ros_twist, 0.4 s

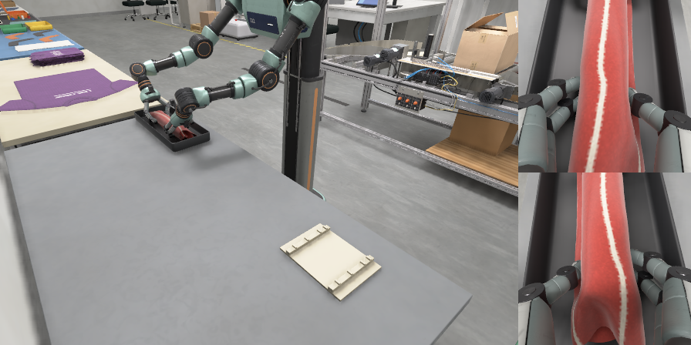R 571 -169 32, -11 64 -76, 99 9 -7, 43, tips 0 -29 145, 12 33 147, -12 28 146. L 555 6 33, 1 -65 -76, -99 -9 7, 42, tips 0 30 145, 12 -32 146, -12 -26 146. Base. Camera 937 1248 620, -45 -71 -54, -84 54 -1

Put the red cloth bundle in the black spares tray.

right_twist: {linear: {x: 0.000, y: 0.000, z: 0.000}, angular: {x: 0.00, y: 0.00, z: 0.00}}
right_gripper: {position: 0.069}
right_thumb: {thumb_x: 0.000, thumb_y: -0.103, thumb_z: 0.024}
right_index: {index_x: 0.000, index_y: 0.093, index_z: 0.016}
right_middle: {middle_x: 0.000, middle_y: 0.089, middle_z: 0.015}
left_twist: {linear: {x: 0.001, y: 0.000, z: 0.001}, angular: {x: 0.00, y: 0.00, z: 0.00}}
left_gripper: {position: 0.070}
left_thumb: {thumb_x: 0.000, thumb_y: 0.106, thumb_z: 0.028}
left_index: {index_x: 0.000, index_y: -0.093, index_z: 0.018}
left_middle: {middle_x: 0.000, middle_y: -0.093, middle_z: 0.018}
cmd_vel: {linear: {x: 0.000, y: 0.000}, angular: {z: 0.000}}
